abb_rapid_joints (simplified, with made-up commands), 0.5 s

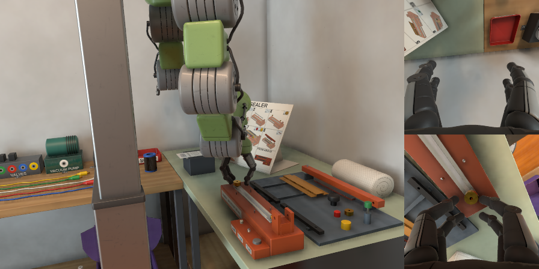R joints -62 -5 36 72 134 129 49, 272 165 72, 0 0 -100, -83 55 0, 36, tips 19 -30 148, 18 22 146, -18 22 147, -18 -23 146. L joints 80 22 62 37 129 135 43, 185 768 330, 5 25 -97, -99 13 -1, 126, tips 18 74 147, 18 -74 147, -18 -74 147, -18 74 147. Torso joints 816. Base. Camera -115 -852 472, 25 94 -22, 96 -27 -6
T_ROB_R: MoveAbsJ [-62.2,-5.0,36.2,72.0,133.5,129.3,49.3], v10, fine, tool0;
T_ROB_R: g_MoveTo 36.3;
T_ROB_R: Set_thumb [19.3,-30.4,147.7];
T_ROB_R: Set_index [18.4,21.8,146.3];
T_ROB_R: Set_middle [-18.4,22.3,146.6];
T_ROB_R: Set_ring [-18.4,-22.5,146.4];
T_ROB_L: MoveAbsJ [79.7,22.5,61.6,37.5,129.4,135.4,42.5], v10, fine, tool0;
T_ROB_L: g_MoveTo 126.1;
T_ROB_L: Set_thumb [18.4,74.0,146.6];
T_ROB_L: Set_index [18.4,-74.1,146.5];
T_ROB_L: Set_middle [-18.4,-74.1,146.5];
T_ROB_L: Set_ring [-18.4,74.1,146.5];
Set_torso [815.6];
Set_base [0.0,0.0,0.0];

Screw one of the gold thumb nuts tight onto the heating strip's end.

T_ROB_R: MoveAbsJ [-62.9,-6.5,38.5,70.8,134.0,128.8,32.0], v20, fine, tool0;
T_ROB_R: g_MoveTo 29.1;
T_ROB_R: Set_thumb [18.2,-22.8,146.9];
T_ROB_R: Set_index [18.4,22.2,146.4];
T_ROB_R: Set_middle [-18.4,22.6,146.7];
T_ROB_R: Set_ring [-18.4,-22.9,146.5];
T_ROB_L: MoveAbsJ [79.7,22.4,61.6,37.5,129.4,135.5,42.5], v10, fine, tool0;
Set_base [0.1,0.5,0.0];
